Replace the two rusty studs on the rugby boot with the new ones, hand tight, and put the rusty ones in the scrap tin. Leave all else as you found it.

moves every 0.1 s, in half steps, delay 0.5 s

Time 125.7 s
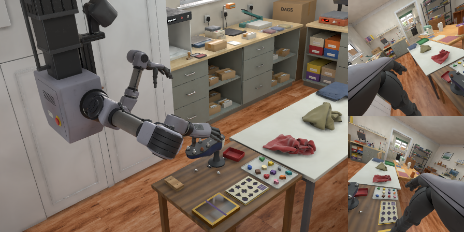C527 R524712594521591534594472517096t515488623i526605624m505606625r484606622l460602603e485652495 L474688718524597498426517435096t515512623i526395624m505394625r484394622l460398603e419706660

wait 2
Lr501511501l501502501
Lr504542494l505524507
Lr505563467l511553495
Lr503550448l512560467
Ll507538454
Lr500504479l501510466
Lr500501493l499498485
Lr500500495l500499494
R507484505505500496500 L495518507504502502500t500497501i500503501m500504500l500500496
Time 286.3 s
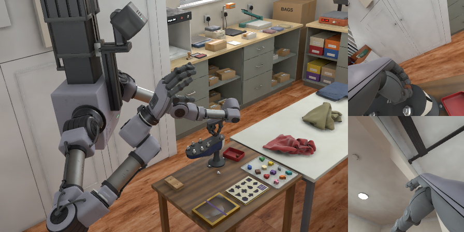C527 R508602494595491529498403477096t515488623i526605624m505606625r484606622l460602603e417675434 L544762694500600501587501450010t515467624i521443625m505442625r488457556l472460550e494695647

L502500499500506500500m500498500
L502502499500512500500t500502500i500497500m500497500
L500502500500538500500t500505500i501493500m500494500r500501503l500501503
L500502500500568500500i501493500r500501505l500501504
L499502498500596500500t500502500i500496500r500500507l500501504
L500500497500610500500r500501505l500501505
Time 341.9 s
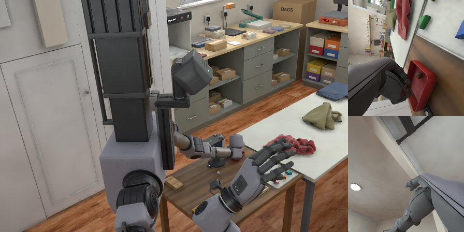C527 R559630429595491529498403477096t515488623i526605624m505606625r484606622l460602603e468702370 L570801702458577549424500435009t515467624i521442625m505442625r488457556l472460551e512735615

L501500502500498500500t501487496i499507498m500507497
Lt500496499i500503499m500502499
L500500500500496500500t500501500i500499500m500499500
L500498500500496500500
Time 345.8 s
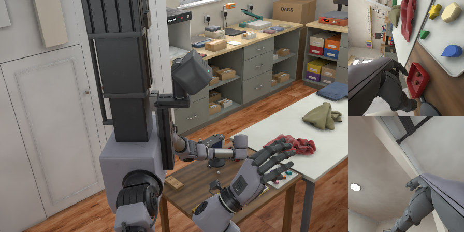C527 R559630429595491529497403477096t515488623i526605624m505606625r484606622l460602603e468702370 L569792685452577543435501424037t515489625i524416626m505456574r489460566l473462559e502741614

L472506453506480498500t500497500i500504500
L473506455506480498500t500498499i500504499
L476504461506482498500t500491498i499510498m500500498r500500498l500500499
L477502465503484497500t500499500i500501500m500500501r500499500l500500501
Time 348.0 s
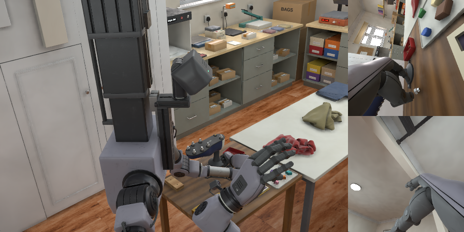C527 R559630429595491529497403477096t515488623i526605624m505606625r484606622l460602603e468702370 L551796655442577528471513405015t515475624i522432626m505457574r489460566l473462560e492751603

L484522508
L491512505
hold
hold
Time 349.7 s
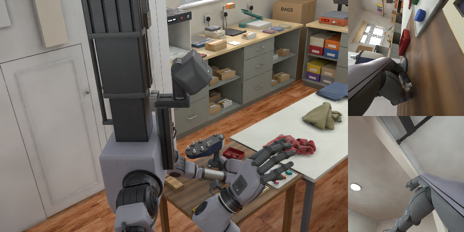C527 R559630429595491529497403477096t515488623i526605624m505606625r484606622l460602603e468702370 L544806659442577528471513405007t515470624i522438626m505457574r489460566l473462560e488752603

Li500507497
Lt501495499i500504499m500500497r500500497
Lm500500497r500500497l500500498
Lm500500497l500500498
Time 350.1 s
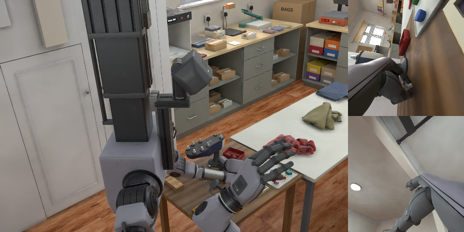C527 R559630429595491529497403477096t515488623i526605624m505606625r484606622l460602603e468702370 L544806659442577528471513405006t515469624i522441626m505456574r489460565l473462559e488752603

Lt502494498i500506498m500500497r500499498l500500498
Lt501495499i499504499l500499498
L502494499r500499499
L504484499
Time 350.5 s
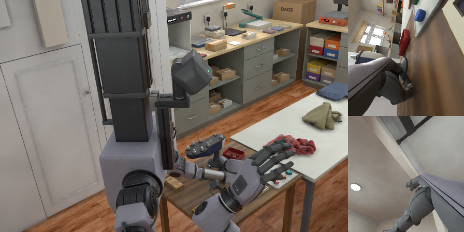C527 R559630429595491529497403477096t515488623i526605624m505606625r484606622l460602603e468702370 L544806659442577528471513405005t514469624i522441626m505456570r489460561l473462556e487752603

L513474494
L525466490
L531466485i500505498
L530468486
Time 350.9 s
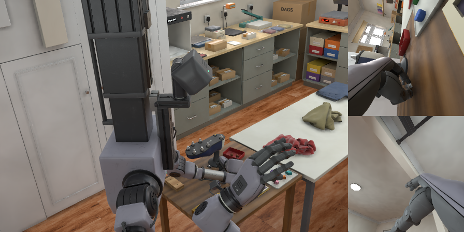C527 R559630429595491529498403477096t515488623i526605624m505606625r484606622l460602603e468702370 L544805658442577528471513405005t515469624i522440626m505456567r488459560l473461554e487752603

L522476490
hold
hold
hold
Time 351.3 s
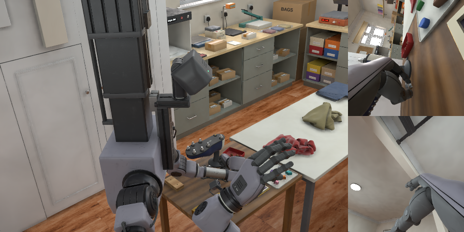C527 R559630429595491529497403477096t515488623i526605624m505606625r484606622l460602603e468702370 L549799657442577528471513405005t515469624i522441626m505456567r488459560l473461554e490752603

hold
L525496503491504486500
L553490506483508470500
L581478504476514455500
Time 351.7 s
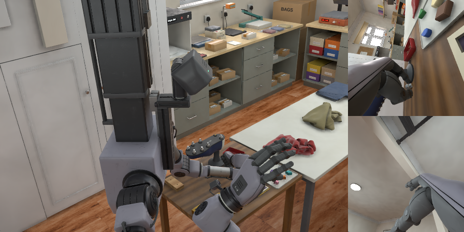C527 R559630429595491529498403477096t515488623i526605624m505606625r484606622l460602603e468702370 L551796655442577528471513405005t514469624i522441625m505456567r488459560l473461554e493751603

L593470497473516447500t501493498i499506498m500499499r500500499
L598462485470516444500t501492498i499507498m500499498r500499498l500499499
L598454475470516447500t502491497i500508497m500500497r500499498l500499498
L592448464468518451500t502490497i499510497m500500497r500499498
L583442456468518454500t502489497i499511496
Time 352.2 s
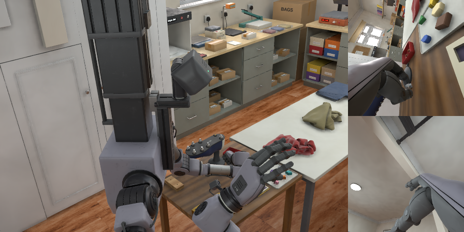C527 R559630429595491529497403477096t515488623i526605624m505606625r484606622l460602603e468702370 L559795656454586524470510405005t514469624i522441625m505456567r488459560l473461554e493749607

L574438448466516458500m500499499l500500499
L570434440464516459500r500500499
L564432433464518462500t503490497
L554430430465518464500
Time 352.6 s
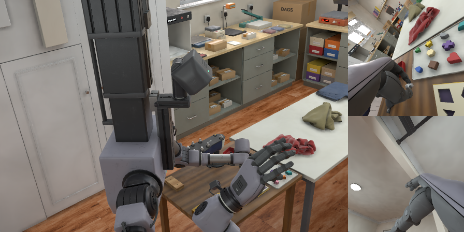C527 R559630429595491529497403477096t515488623i526605624m505606625r484606622l460602603e468702370 L581787651491599507461503408005t514468624i522441625m505456565r488458558l472460552e493743615

L544430428466516468500
L539428427466516474500
L530432429468516477500
L523436433470516478500
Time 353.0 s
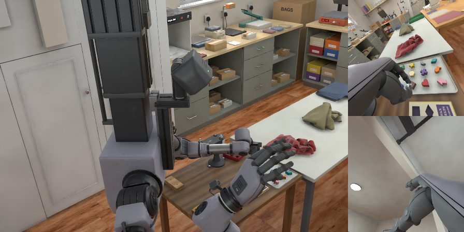C527 R559630429595491529497403477096t515488623i526605624m505606625r484606622l460602603e468702370 L597774639520596483450495414005t514468624i521441625m505455563r488457556l472460551e492737623

L513446440473512483500
L509456451477510488500
L504474471485506494500t502491497i499508497m500500499
Lt502495499i500505499
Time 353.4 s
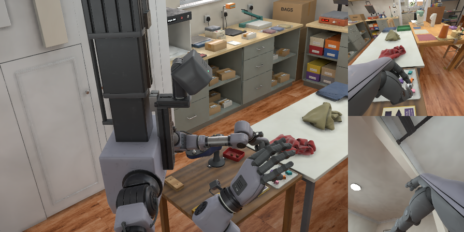C527 R559630429595491529497403477096t515488623i526605624m505606625r484606622l460602603e468702370 L608757621537582456437487423005t514468624i521441625m505455563r488457556l472460551e492731628

Lt502496499i500504499m500501501r500500501l500500501
Lm500501503r500501502l500500502
Lr500501503l500501502 B499501500
Lm500500502 B494506504
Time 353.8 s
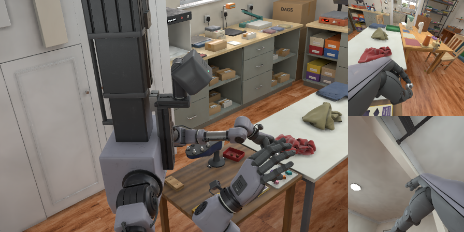C527 R559630429595491529497403477096t515488623i526605624m505606625r484606622l460602603e468702370 L610748611540570441431482430005t514468624i521441625m505455563r488457556l472460551e492727631

L500500500 B485516510
B475528517
B467537522
B461543526
